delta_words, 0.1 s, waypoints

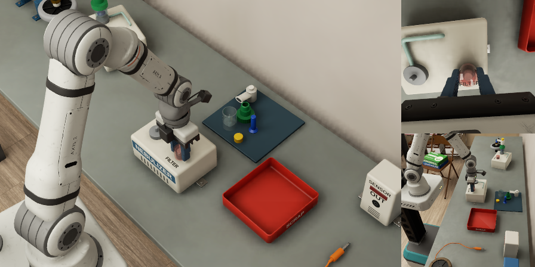R -121 1304 1066, 0 100 0, 66 0 -75, 32. Base. Camera 2229, -4 76 65, 100 5 0

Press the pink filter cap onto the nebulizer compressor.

R down 14 tipaway 0 close 32 B499500500
